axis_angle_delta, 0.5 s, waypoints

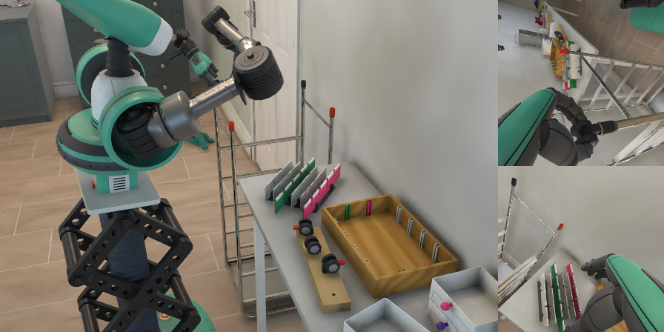R 425 55 396, 0 0 -100, 100 0 0, 96, tips 15 -12 123, 21 106 124, 4 106 125, -13 107 122, -28 104 102. L 471 527 218, 59 -6 -81, 18 98 5, 29, tips 12 -22 124, 20 -66 125, 5 -66 124, -10 -43 56, -22 -42 51. Base. Camera -160 -1309 927, 34 81 -49, 91 -40 -3

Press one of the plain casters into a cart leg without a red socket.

right position: 0.2 0.2 -0.1; rotation: -0.74 0.68 -0.02 0.2
left position: 0.2 0.0 -0.4; rotation: 0.15 0.94 -0.31 1.2; gripper: 1.4; thumb: 0.8 -4.6 -2.1; index: 0.0 2.3 -0.8; middle: 0.0 2.1 -0.9; ring: 0.0 0.0 0.1; little: 0.0 0.0 0.0
base: 0.0 0.0 0.0
